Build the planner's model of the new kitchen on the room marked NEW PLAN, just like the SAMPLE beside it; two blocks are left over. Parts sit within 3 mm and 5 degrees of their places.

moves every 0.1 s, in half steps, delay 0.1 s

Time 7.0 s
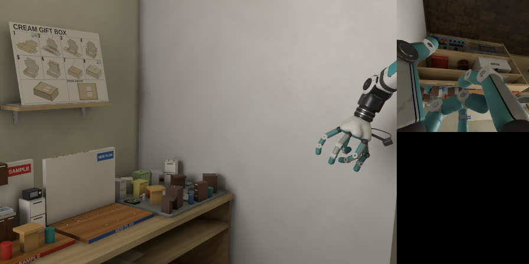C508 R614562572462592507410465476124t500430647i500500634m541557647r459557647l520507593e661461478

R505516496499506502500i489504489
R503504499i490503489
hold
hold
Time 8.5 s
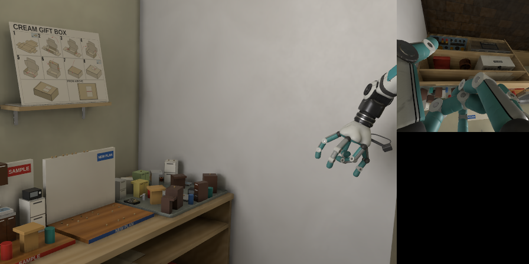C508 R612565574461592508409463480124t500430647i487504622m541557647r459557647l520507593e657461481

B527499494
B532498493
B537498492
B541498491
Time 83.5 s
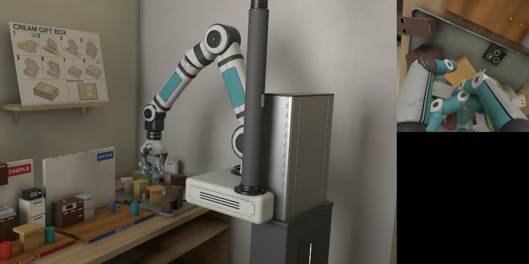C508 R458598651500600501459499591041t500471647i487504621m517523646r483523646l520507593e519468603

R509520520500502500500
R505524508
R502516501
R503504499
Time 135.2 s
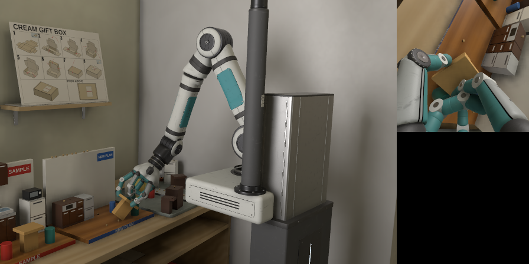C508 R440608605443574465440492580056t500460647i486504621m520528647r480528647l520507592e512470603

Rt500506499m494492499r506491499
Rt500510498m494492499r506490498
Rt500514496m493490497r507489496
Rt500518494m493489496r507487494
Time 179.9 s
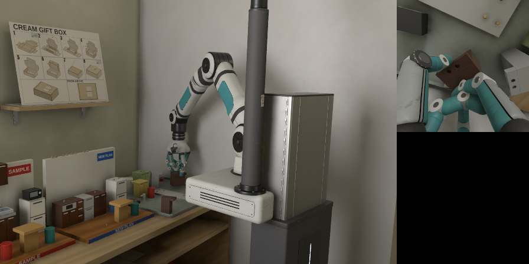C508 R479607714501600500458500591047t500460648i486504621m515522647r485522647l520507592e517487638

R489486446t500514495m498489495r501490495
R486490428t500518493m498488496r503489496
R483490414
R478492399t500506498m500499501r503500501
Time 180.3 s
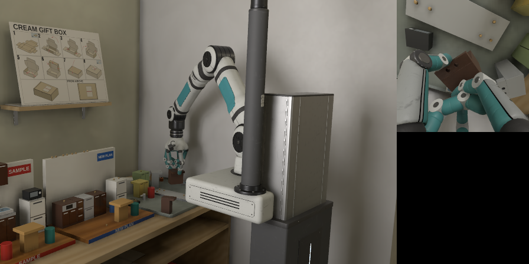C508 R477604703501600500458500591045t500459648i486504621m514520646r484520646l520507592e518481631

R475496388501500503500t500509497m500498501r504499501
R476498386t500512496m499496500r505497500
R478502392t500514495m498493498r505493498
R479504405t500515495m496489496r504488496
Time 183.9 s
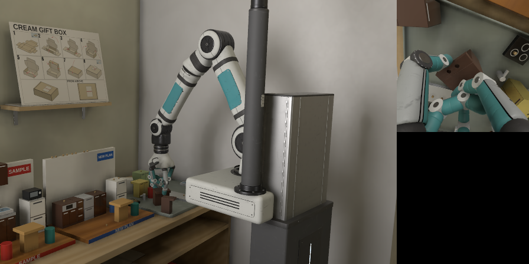C508 R466612654502600502465498594047t500460648i486504621m516523647r486523648l520507592e514471609

Rt500489498m502506500r494505499
R503500499t500499500m499503501r498502500
Rt500504501m499501501
hold
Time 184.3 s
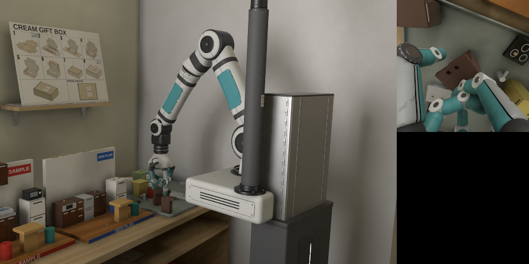C508 R465612653502600502465499594065t500448646i486504621m520529647r479528647l520507592e514471609

R502498501t500504501m500499500
hold
Rt500501500
hold
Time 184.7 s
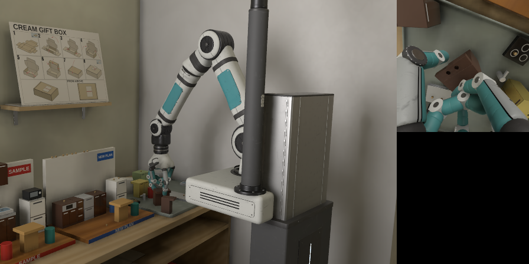C508 R465612654502600502465499594061t500453647i486504621m520528647r479527647l520507592e514471609

hold
R503484499
R503470502
R506460509500494500500
R513460517498488499500
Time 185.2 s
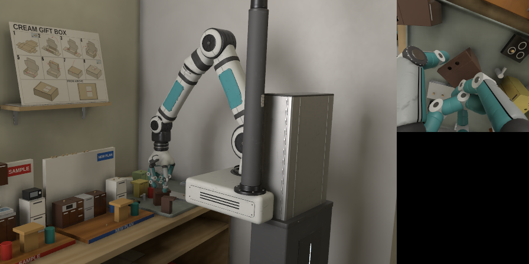C508 R466607654502600503463498593061t500453647i486504621m520528647r479527647l520507592e517469607

R524468534498480499500
R534478552500472500500
R546490566499462502500
R556498573497452501500
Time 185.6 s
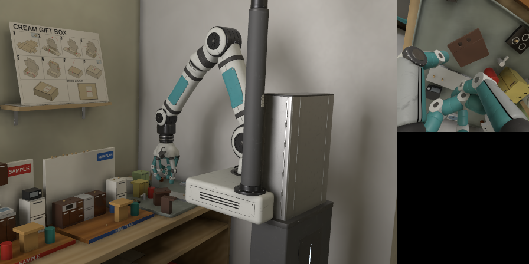C508 R471602662502600502448499585061t500453647i486504621m520528647r479527647l520507592e520468608

R562510574497444501500
R562518574499442502500
R560522566500448500500
R552520556500456500500
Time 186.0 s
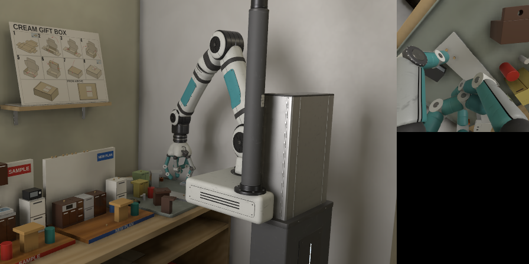C508 R484605679500600500419500558061t500453647i486504621m520528647r479527647l520507592e523471616

R544518544500466500500
R536516537500474500500
R527518529500482500500
R518520521500488500500
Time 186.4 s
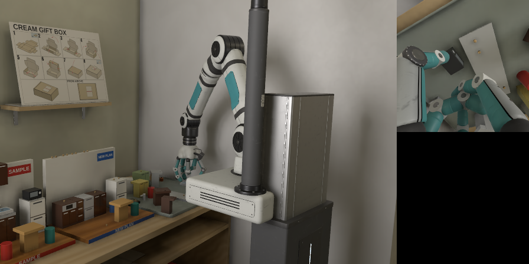C508 R493610689500600499407500536061t500453647i486504621m520528647r479527647l520507592e525475625

R511524509
R504524500502498501500
R501514498
hold
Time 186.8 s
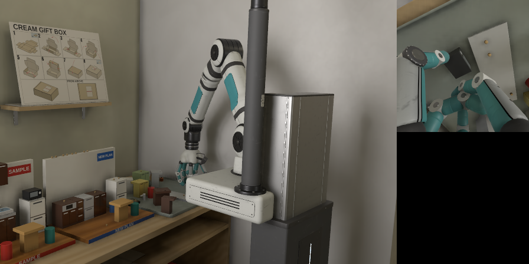C508 R494615690499600500406499533061t500453647i486504621m520528647r479527647l520507592e524477628

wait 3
Rt500492500m495492500r505493500
hold
Rm495493499r506493499
hold
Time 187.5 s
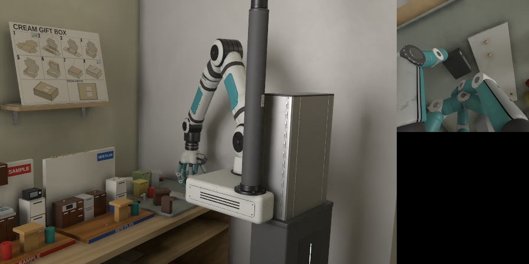C508 R494615690499600500406499533057t500446647i486504621m516522647r483522647l520507592e524477628

Rr502498500
hold
hold
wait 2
R500512500501508498500
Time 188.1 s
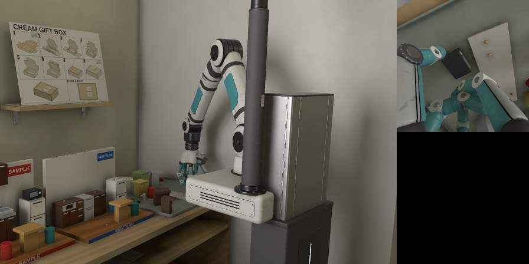C508 R494615690499600500406499533053t500445647i486504621m514520646r486520647l520507592e524477628

R497524501501516498500
R497530501500516500500
R500526500500510500500
R501520498
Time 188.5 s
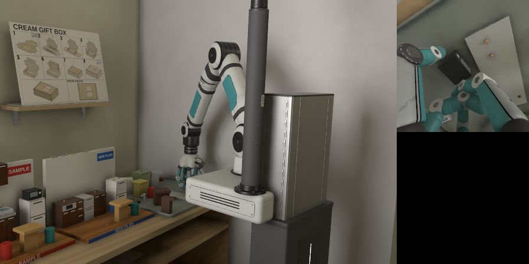C508 R494620690500600500409500542053t500445647i486504621m514520646r486520647l520507592e523479630

R501514498
R501508498
hold
hold
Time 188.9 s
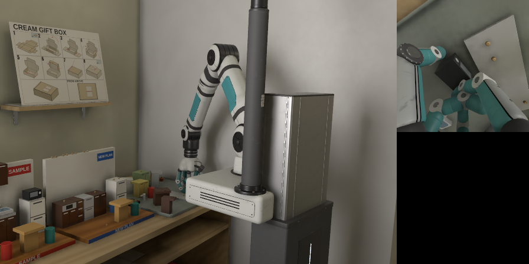C508 R494623690500600500410500543053t500445647i486504621m514520646r486520647l520507592e522481632

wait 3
R501498498
hold
hold
Rt500511500m496494500r504494500
Rt500512500
Rm496494500r504494500
Rm496494500r504494500
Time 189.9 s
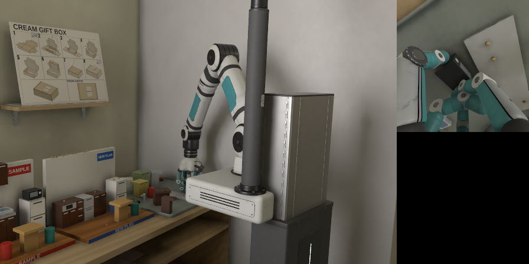C508 R494623690500600500410500543040t500455647i486504621m512516647r489515647l520507592e522481632

Rt500504500m496494500r504494500
Rt500507499m496494500
Rt500510498m496494500r505493499
Rt500513496m495493498r506491496
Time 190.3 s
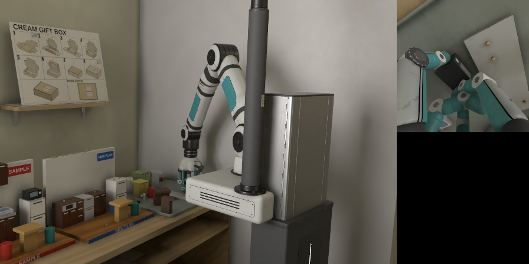C508 R494623690500600500410500543035t500455647i486504621m509513649r491513649l520507592e522481632

Rt500515494m494490495r507488493
Rt500517493m494489493r505489494
hold
hold
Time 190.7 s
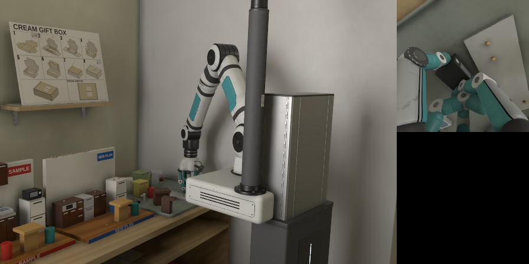C508 R494623690500600500410500543033t500456646i486504621m508513649r492513649l520507592e522481632

R499484497
R495468497
R487462490500496500500
R477464481500492500500
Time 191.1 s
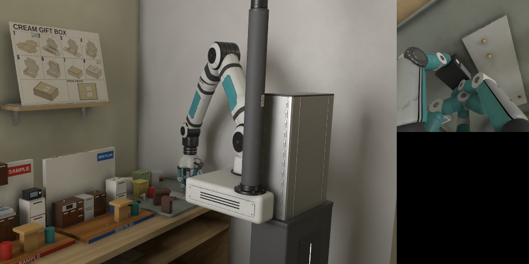C508 R493619690500600500409500542033t500457645i486504621m508513649r492513649l520507592e522479630

R464466471500486500500
R452466461501478503500
R439464450501468503500
R429460440502460501500
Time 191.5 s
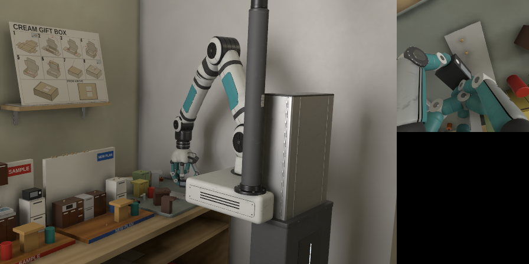C508 R484611683499600501405499530033t500457645i486504621m508513649r492513649l520507592e521475624

R418456431502452501500
R412454426502444504500
R411454424502438504500
R410456421502436504500
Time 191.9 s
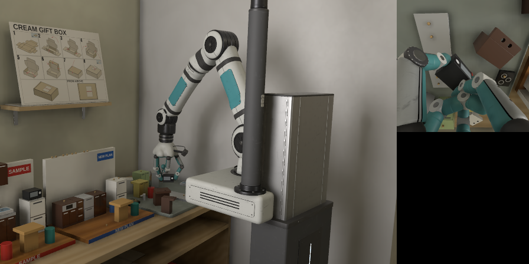C508 R465602668498600502400498491033t500457645i486504621m508513649r492513649l520507592e518471613

R409458422502436504500
R410460421503438502500
R414462423503442502500
R420464427503448502500
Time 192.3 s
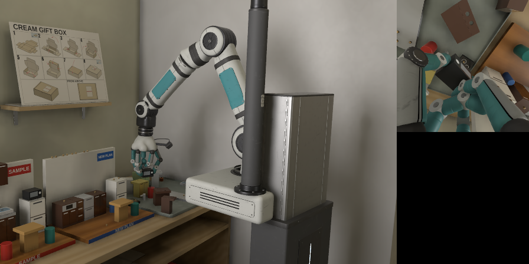C508 R445593650495600504416498447033t500457645i486504621m508513649r492513649l520507592e515469604

R431470436503456502500
R442474445502466501500
R451478453501474503500
R459484460501480503500
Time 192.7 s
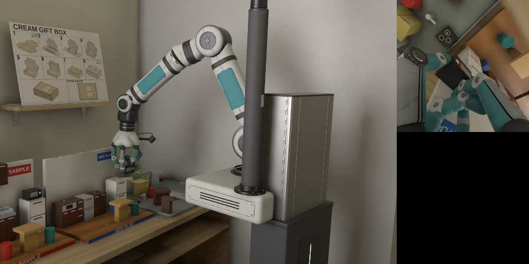C508 R428587636493600504437499422033t500457645i486504621m508513649r492513649l520507592e511469598

R468490468502486501500
R475496475500490500500
R488510485499492502500
R498520496
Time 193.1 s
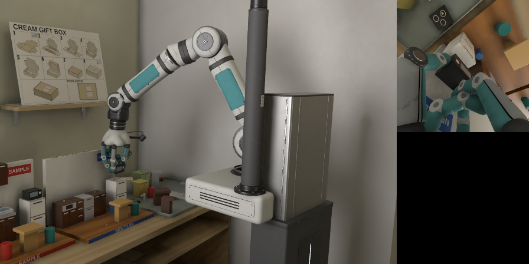C508 R422586631493600504444500417033t500457645i486504621m508513649r492513649l520507592e509470596

R502514501
R503502499500500500500
hold
hold
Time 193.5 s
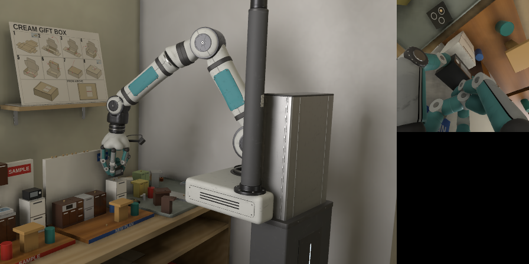C508 R422589630492600504445499417033t500457645i486504621m508513649r492513649l520507592e507471597

hold
hold
R503498502
hold
R503498502
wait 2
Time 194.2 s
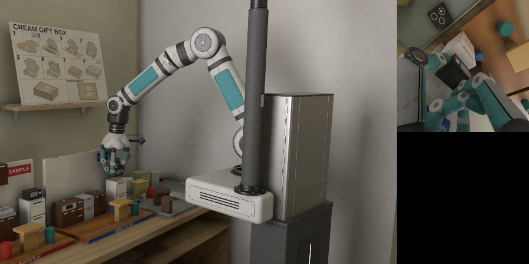C508 R422589631492600504445499417033t500457645i486504621m508513649r492513649l520507592e507471597

hold
R506502501
R508506503501502503500
R507508504500502504500
R505506503
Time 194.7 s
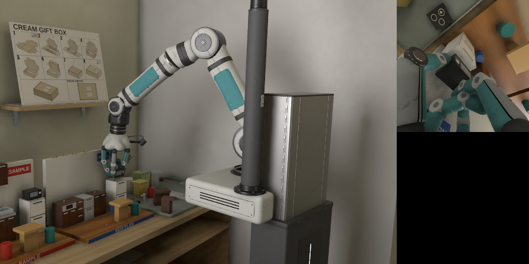C508 R423590631491600504444499417033t500457645i486504621m508513649r492513649l520507592e507471597

R504506500
R503508499
R503508499
R502506501
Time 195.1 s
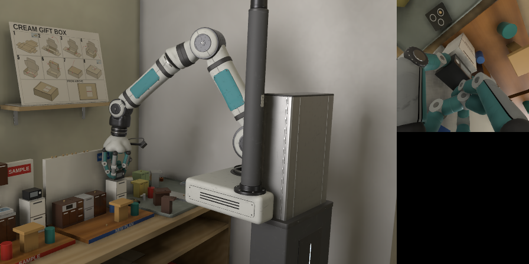C508 R423592631491599504444498417033t500457645i486504621m508513649r492513649l520507592e507471597

Rt500501502m499495497r500497498
Rt500501503m501494497r498497498
Rt500502503m501493497r497497498
Rt500506501m501492496r498495497
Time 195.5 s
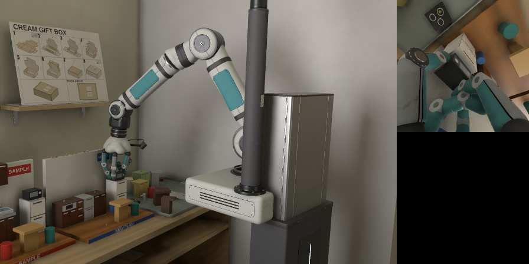C508 R423593631491599504444498417035t500454648i486504621m508512648r491513649l520507592e506471598

R503500499t500493501m507504500r493504500
Rt500486499r495505500
Rt500485497m505505500r496506500
Rt500491497m503507499r499505501
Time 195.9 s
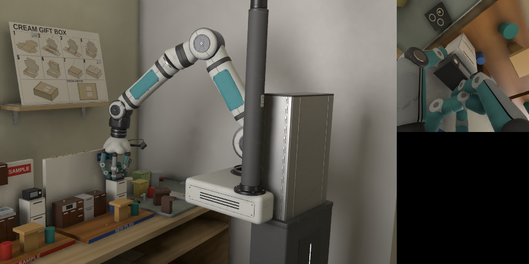C508 R423593631491599504444498417051t500442649i486504621m514515647r486516648l520507592e506472598

Rt500502499m501506500r501503501
Rt500507500m500504500r501502500
Rt500508500r500501499
Rt500506500
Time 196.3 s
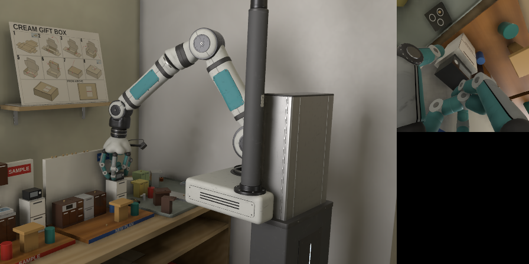C508 R423593631491599504444498417053t500444647i486504621m514520647r486519648l520507592e506472598

Rr499501499
Rt500502500
hold
hold
R503482499
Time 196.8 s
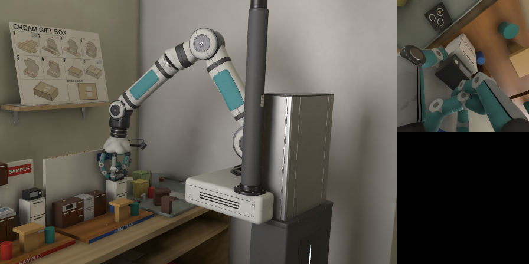C508 R423593631491599504444498417051t500449647i486504621m514520647r486520647l520507592e506472598

R506468501500502500500
R515462507497512501500
R525464516497522501500
R540470527494538501500
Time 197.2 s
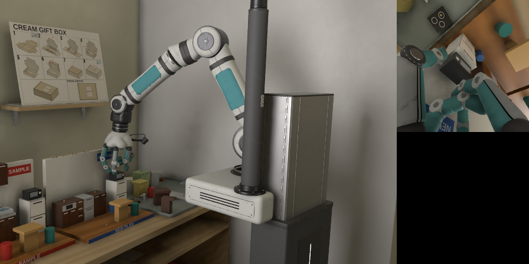C508 R426586633491599504437497422051t500449647i486504621m514520647r486520647l520507592e511469597

R551480536492550502500
R554496545490560501500
R552508549490568501500
R549518547491572499500
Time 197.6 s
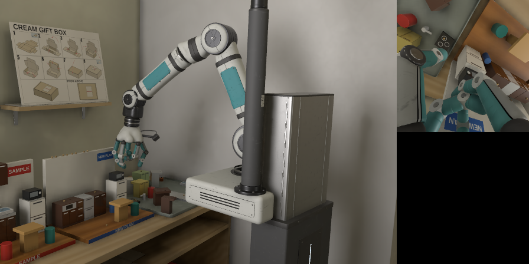C508 R435584640491600501413492451051t500449647i486504621m514520647r486520647l520507592e516467598

R545520545491572499500
R542522542491570499500
R540522541491570499500
R538524540489570498500
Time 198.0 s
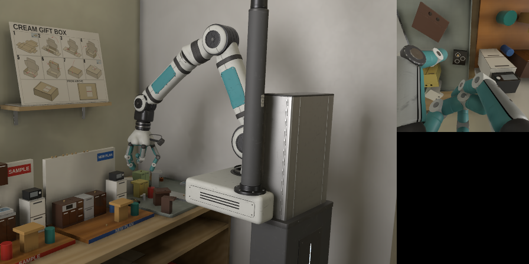C508 R445590651491600499401491510051t500449647i486504621m514520647r486520647l520507592e517468603

R538524540489570498500
R537524539490572496500
R538524538490572496500
R535522538492570497500
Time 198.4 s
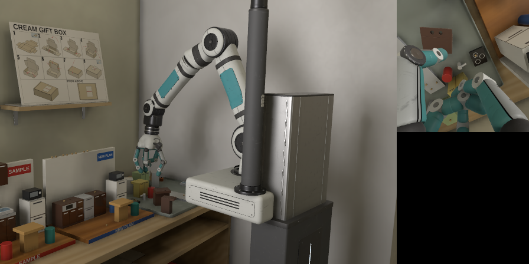C508 R452595658492600496416496555051t500449647i486504621m514520647r486520647l520507592e517469607

R535522538492570497500
R537524539492570495500
R538526540492572495500
R538528540492572495500
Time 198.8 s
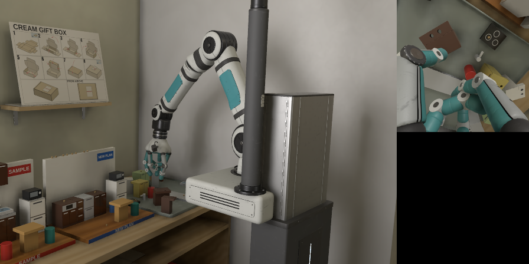C508 R459601667492599493456503590051t500449647i486504621m514520647r486520647l520507592e517471613

R538528540492570495500
R540530541490570494500
R542530542490568494500
R542528542493562493500
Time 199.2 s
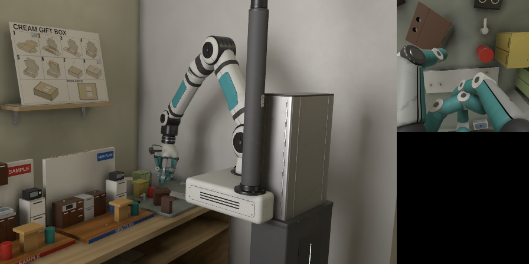C508 R468607676492599490508511599051t500449647i486504621m514520647r486520647l520507592e517475621

R538528538494554494500
R532524532496542495500
R527522529498532496500
R521518523498526496500
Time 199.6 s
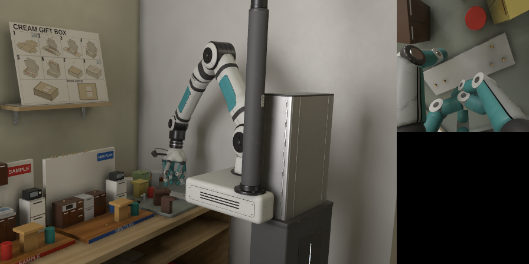C508 R476614685492599488547514587051t500449647i486504621m514520647r486520647l520507592e518480630

R514514518499520497500
R510508511
R503502502500502500500
R501498498
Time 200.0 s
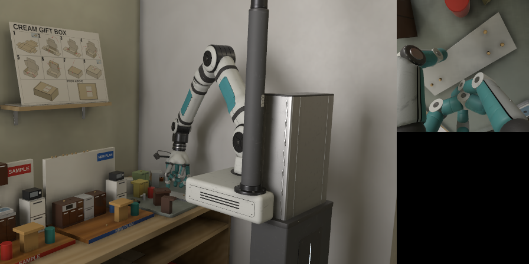C508 R478616687492599488555514582051t500449647i486504621m514520647r486520647l520507592e518482632

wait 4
R499498497
hold
hold
hold
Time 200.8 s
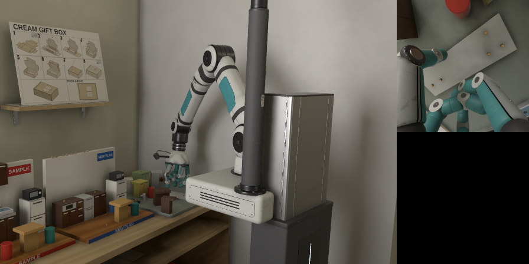C508 R478616687492599488555514583051t500449647i486504621m514520647r486520647l520507592e518482632

R503500499t500513494i544486530m505505487r496505487l467489548
R503502499t500519486i604466524m506507488r494508488l406469558
Ri620461504l371458531
Rm503504495r497504495
Rt500503496
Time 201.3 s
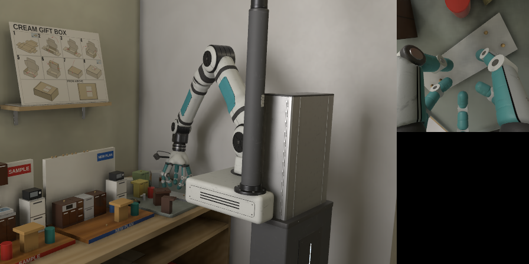C508 R478617687492599488555514583048t500466636i568478653m518525635r482525635l449484654e518482632

Rt500501499i515495489l480493486
Ri506498494l492497493
Rt500491507l504501503
Rt500477510l508503507
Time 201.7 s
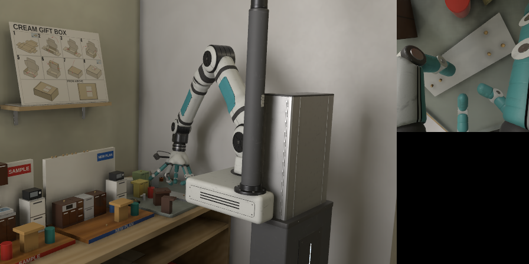C508 R478617687492599488555514583048t500469633i611464631m519526633r481526633l390464631e518482632

Rt500481507l514505511
Rl515505510
Rt500496500l515505509
Rl516505508
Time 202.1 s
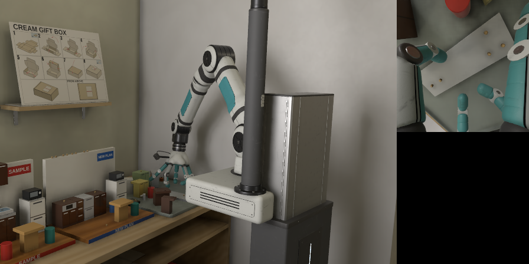C508 R478617687492599488555514583061t500449642i609465633m519526633r481526633l402468641e518482632

Rt500497502l516505507
Rt500495503l516505506
Rt500493504l517505505
Rt500494503l517505504
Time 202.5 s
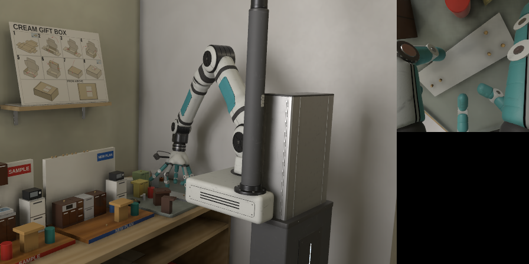C508 R478617687492599488555514583064t500444644i609465633m519526633r481526633l423475651e518482632

Rt500495502l517505503
Rl517506502
Rt500498500l517506501
Ri501500499l517506500
